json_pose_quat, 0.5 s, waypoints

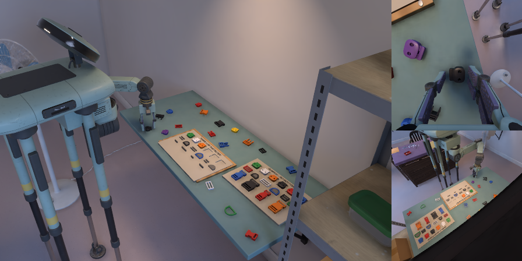R 513 70 26, 0 1 -100, -86 51 1, 48. Base. Camera -369 -1257 1042, 57 61 -55, 73 -68 0
{"arm": {"position": [0.513, 0.070, 0.026], "rotation": [0.000, 0.494, -0.870, -0.004], "gripper": 0.048}, "base": [0.000, 0.000, 0.000]}

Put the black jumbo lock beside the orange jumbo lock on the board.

{"arm": {"position": [0.513, 0.070, 0.024], "rotation": [-0.002, 0.494, -0.870, 0.000], "gripper": 0.000}}
